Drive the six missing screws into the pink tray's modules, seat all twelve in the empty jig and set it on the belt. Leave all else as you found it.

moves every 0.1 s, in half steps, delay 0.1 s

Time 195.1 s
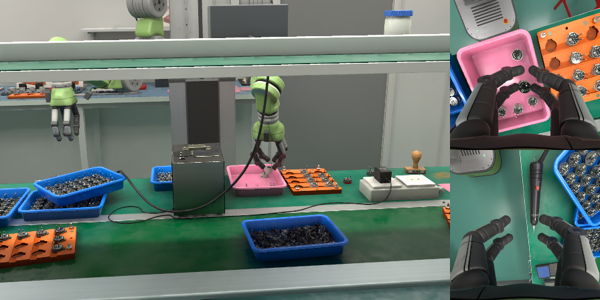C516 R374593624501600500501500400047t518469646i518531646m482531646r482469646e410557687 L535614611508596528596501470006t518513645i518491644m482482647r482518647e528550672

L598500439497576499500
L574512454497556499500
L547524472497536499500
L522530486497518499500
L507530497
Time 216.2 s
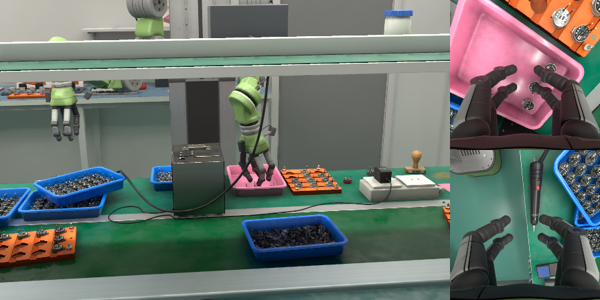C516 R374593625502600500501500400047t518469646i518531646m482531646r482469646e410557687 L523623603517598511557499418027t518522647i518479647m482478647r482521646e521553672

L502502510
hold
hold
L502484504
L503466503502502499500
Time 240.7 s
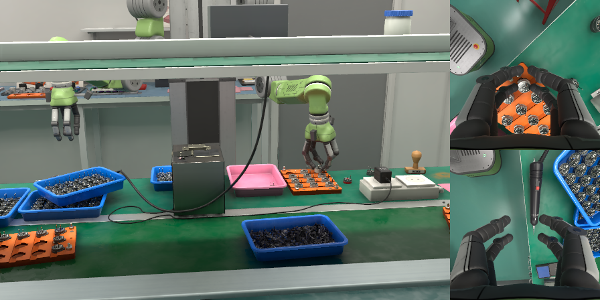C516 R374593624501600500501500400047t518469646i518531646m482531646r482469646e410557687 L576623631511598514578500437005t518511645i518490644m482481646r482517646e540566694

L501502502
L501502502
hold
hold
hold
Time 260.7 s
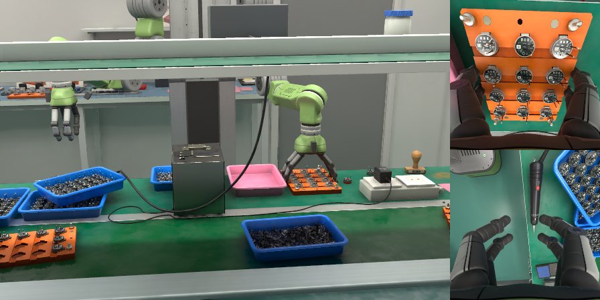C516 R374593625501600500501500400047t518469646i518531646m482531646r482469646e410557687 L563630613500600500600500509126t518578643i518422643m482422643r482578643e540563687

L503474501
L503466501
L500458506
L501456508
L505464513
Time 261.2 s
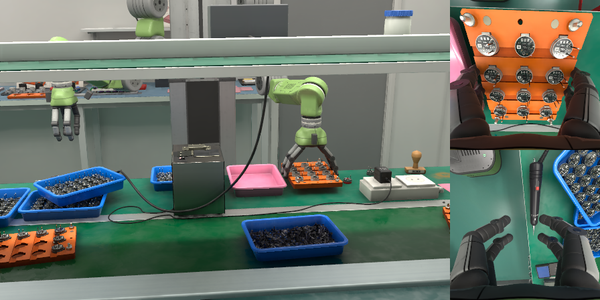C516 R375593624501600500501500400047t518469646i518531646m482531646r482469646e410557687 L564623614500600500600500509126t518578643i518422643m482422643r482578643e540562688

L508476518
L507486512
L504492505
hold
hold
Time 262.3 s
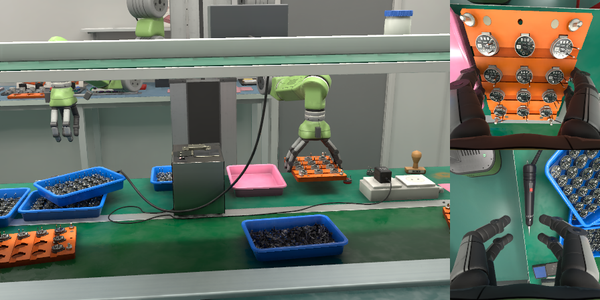C516 R376592618502600500501500400047t518469646i518531646m482531646r482469646e412557679 L567618610500600500600500509126t518578643i518422643m482422643r482578643e541562682

B548507501
L501496502t500483505i500524507m500524507 B550507501
B552508500
B551508500
B550507500
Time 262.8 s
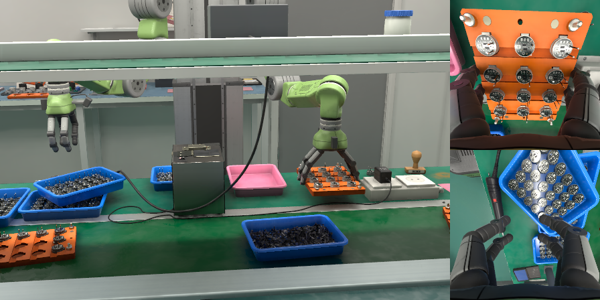C516 R383593591501600500501500400047t518469646i518531646m482531646r482469646e418557653 L573619584500600500600500509126t518578643i518422643m482422643r482578643e548562657

B546507501
B541506501
B534505500
B526504500
B517503500
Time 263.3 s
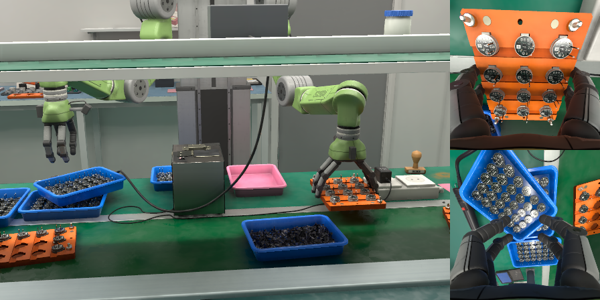C516 R389593567501600501501501400047t518469646i518531646m482531646r482469646e424557630 L579620560500600500600500509126t518578643i518422643m482422643r482578644e553562633

B507501500
hold
hold
hold
hold
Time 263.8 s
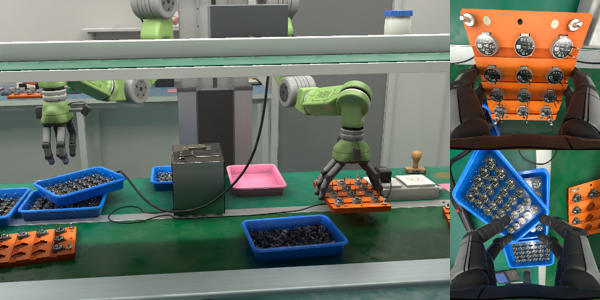C516 R389593564501600500501500400047t518469646i518531646m482531646r482469646e425557626 L580619557500600500600500509126t518578643i518422643m482422643r482578644e554562629

hold
hold
hold
hold
L501492482
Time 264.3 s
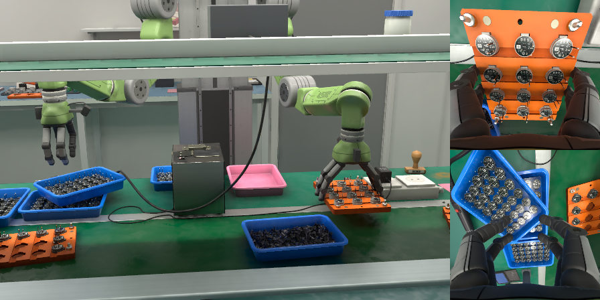C516 R390593563501600501501501400047t518469646i518531646m482531646r482469646e425557625 L580619556500600500600500509126t518578643i518422643m482422643r482578644e554562629

L504492457498502501500
L508492442
L513494443
L515494444
L514496451
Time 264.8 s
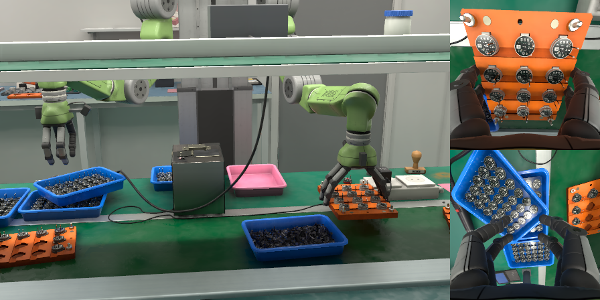C516 R389593563501600500501500400047t518469646i518531646m482531646r482469646e425557625 L582619544500600500600500508126t518578643i518422643m482422643r482578644e557557618

L512496456
L511496463
L507494480
L502494495
hold
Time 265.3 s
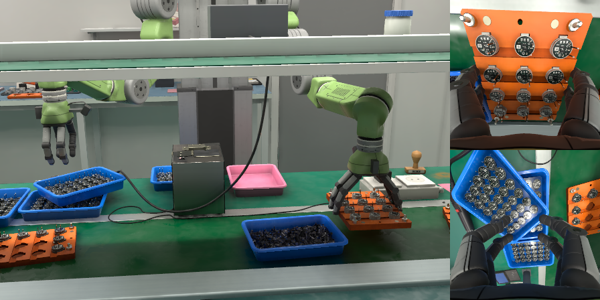C516 R389593563501600500501500400047t518469646i518531646m482531646r482469646e425557626 L585620533500600500600500508126t518578643i518422643m482422643r482578644e561548607

hold
hold
Lt500483505i500523506
L499496503
L499502503
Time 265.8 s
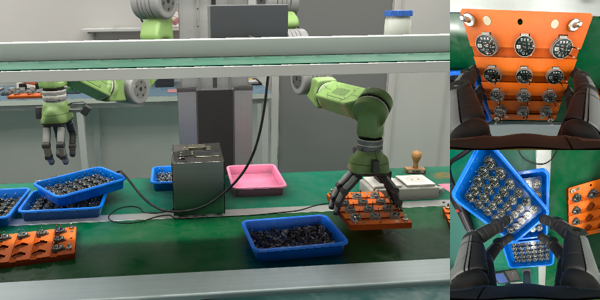C516 R389593563501600500501500400047t518469646i518531646m482531646r482469646e425557626 L585620533500600500600500508126t518578643i518422643m482422643r482578644e561548607

L499504503
L501504502
L501504502
L499504503
L499502503
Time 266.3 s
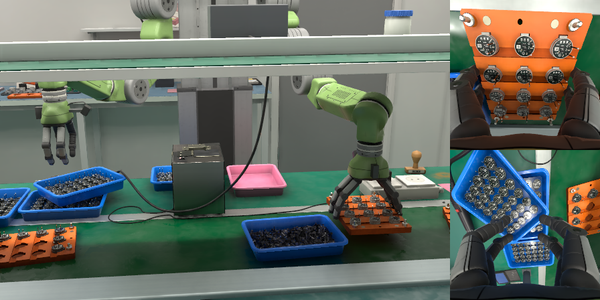C516 R389593563501600500501500400047t518469646i518531646m482531646r482469646e425557626 L585623533500600500600500508126t518578643i518422643m482422643r482578644e561548606

L499504503
L501504502
L501504502
L499504503
L499504503
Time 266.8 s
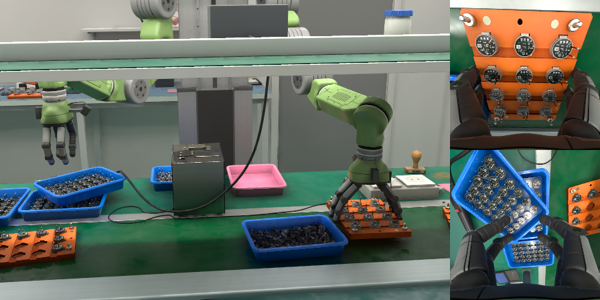C516 R389593563501600500501500400047t518469646i518531646m482531646r482469646e425557626 L585625533500600500600500508126t518578643i518422643m482422643r482578644e561548606

L499504503
L499504503
L499504503
L501504502
L500504504
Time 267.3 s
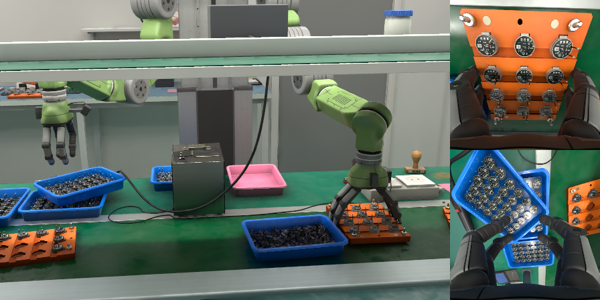C516 R389593563501600500501500400047t518469646i518531646m482531646r482469646e425557626 L585628533500600500600500508126t518578643i518422643m482422643r482578644e561548605

L499504503
L501500502
hold
L499498503
hold
hold
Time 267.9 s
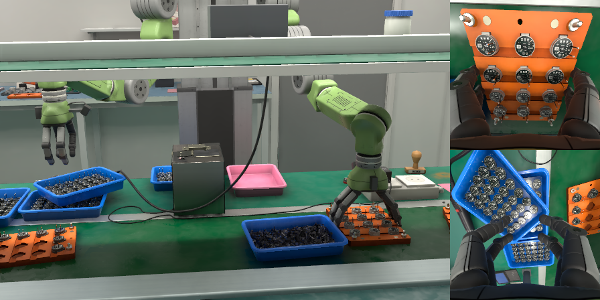C516 R389593563501600500501500400047t518469646i518531646m482531646r482469646e425557626 L585630533500600499600500508126t519578643i518422643m482422643r482578644e561548605

L499494503500500500500
hold
Lt500482506i500523507m500524507
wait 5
L499498503t500487504i500516505m500516505r500482505
Lt500496501i500505502m500505502r500495502
L500500504t500501500i500499500m500499500r500501500
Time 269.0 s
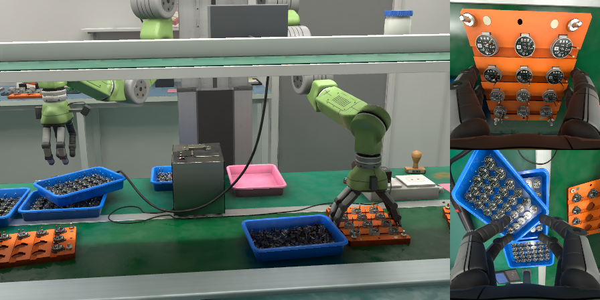C516 R389593563501600500501500400047t518469646i518531646m482531646r482469646e425557626 L585630533501600500600499508126t518578644i518421643m482421643r482578643e561548605

Lt500501499i500499499m500499499r500501499
Lt500501499i500499499m500499499r500501499
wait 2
R501498502
L501494502
L501478502
L500464504
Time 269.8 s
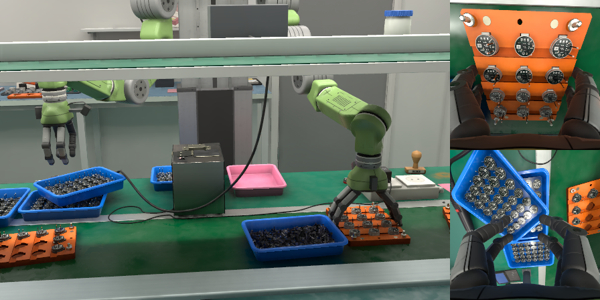C516 R389593563501600500501500400047t518469646i518531646m482531646r482469646e425557625 L585629533500600500600500508126t518580642i518419641m482419641r482581642e561548605

L500458504t500501500i500496498m500497499r500502499
L499460507t500498501i500501501m500502501r500497501
L496468517t500502499i500498500m500498500r500502499
L492478534i500500501
L488484548t500503499m500499500r500503499
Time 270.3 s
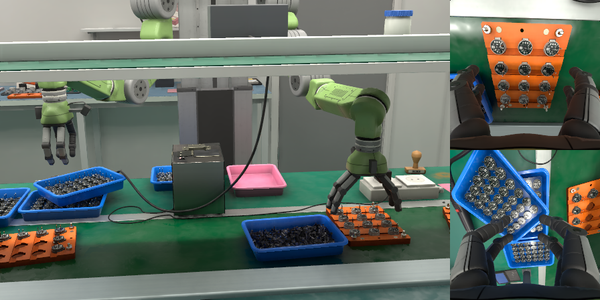C516 R389593563501600500501500400047t518469646i518531646m482531646r482469646e425557625 L584620535501600499600500508126t518581642i518417641m482418641r482580642e560550608

L485490558
L487492566
L486490571
L486490575
L489490576
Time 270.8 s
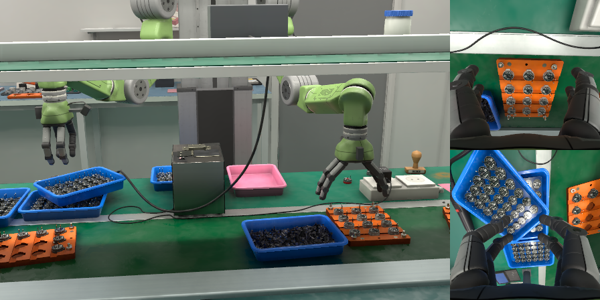C516 R389593563501600500501500400047t518469646i518531646m482531646r482469646e425557625 L580616552501600499600499508126t518583641i518417641m482417641r482583641e555560624

L491490567503500501500
L491492551
L496496526
L499500509
hold
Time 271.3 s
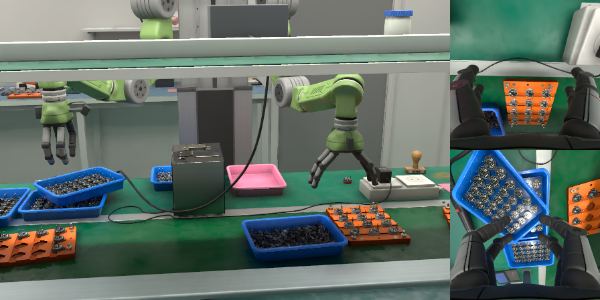C516 R389593563501600500501500400047t518469646i518531646m482531646r482469646e425557625 L578614565500600499600500508126t518583641i518417641m482417641r482583641e552564637

hold
hold
L501498502
hold
hold
hold
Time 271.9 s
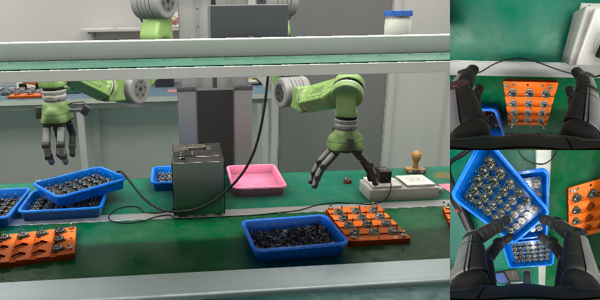C516 R389593563501600500501500400047t518469646i518531646m482531646r482469646e425557625 L578615565500600500600500508126t518583641i518417641m482417641r482583641e552564637

hold
hold
hold
hold
hold
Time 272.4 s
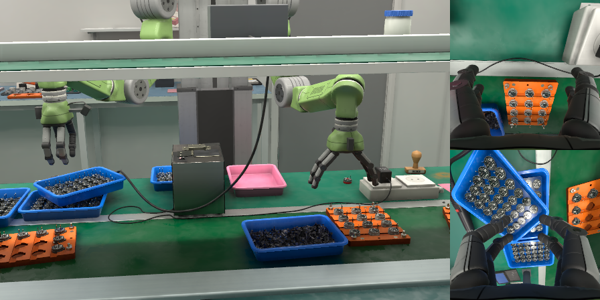C516 R389593563501600500501500400047t518469646i518531646m482531646r482469646e425557625 L578615565500600500600500508126t518583641i518417641m482417641r482583641e552564637

hold
hold
hold
hold
hold
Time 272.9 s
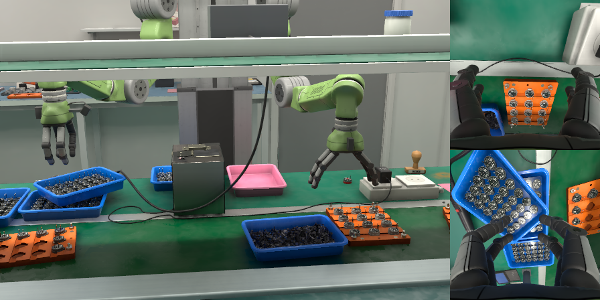C516 R389593563501600500501500400047t518469646i518531646m482531646r482469646e425557625 L578615565500600500600500508126t518583641i518417641m482417641r482583641e552564637

done
